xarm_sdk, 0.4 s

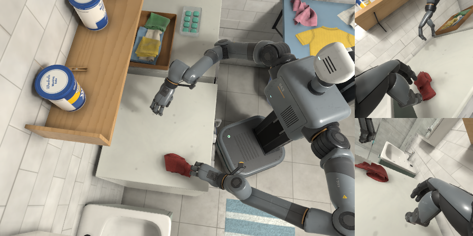R 608 -222 995, 16 9 -98, 84 52 19, 40, tips 17 19 123, 26 75 124, 6 75 124, -15 75 121. L 543 117 982, 16 -19 -97, -68 69 -25, 36, tips 17 -20 124, 26 -73 125, 6 -73 125, -15 -73 121. Base. Camera 692 213 2095, -11 -31 -94, -94 34 0
right.set_servo_cartesian([608.0, -222.1, 994.8, 169.2, 0.3, 121.7])
right.set_gripper_position(350)
right.move_thumb(16.9, 18.9, 123.4)
right.move_index(26.1, 74.8, 124.4)
right.move_middle(5.6, 75.1, 124.5)
right.move_ring(-15.1, 75.1, 121.0)
left.set_servo_cartesian([543.1, 116.6, 982.1, -165.7, -0.9, -135.4])
left.set_gripper_position(318)
left.move_thumb(16.7, -20.5, 123.7)
left.move_index(25.9, -72.9, 124.6)
left.move_middle(5.6, -72.7, 124.6)
left.move_ring(-14.9, -73.2, 121.0)
base.move(0.0, 0.0, 0.0)

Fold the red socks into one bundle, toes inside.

right.set_servo_cartesian([608.0, -222.4, 994.8, 169.2, 0.3, 121.7])
right.set_gripper_position(351)
right.move_thumb(17.0, 18.0, 123.5)
right.move_index(26.2, 74.8, 124.4)
right.move_middle(5.6, 74.8, 124.4)
right.move_ring(-15.2, 75.1, 120.9)
left.set_servo_cartesian([550.8, 109.8, 970.5, -167.7, -2.3, -119.4])
left.set_gripper_position(310)
left.move_thumb(16.8, -20.6, 123.7)
left.move_index(26.0, -72.9, 124.5)
left.move_middle(5.6, -72.8, 124.5)
left.move_ring(-15.0, -72.5, 121.0)
